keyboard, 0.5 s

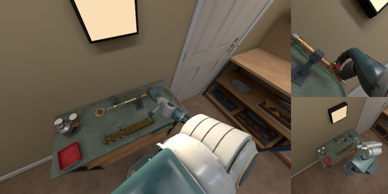R 33 587 435, -20 79 58, -44 -60 66, 17, tips 16 29 124, 24 61 126, 6 61 126, -10 43 56, -22 42 51. Base. Head -35 55. Camera 751, 0 82 57, 100 0 0

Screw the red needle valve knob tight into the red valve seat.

> a11 r4 s1 q1 thumb -1 -13 3 index 1 7 1 middle 1 9 3
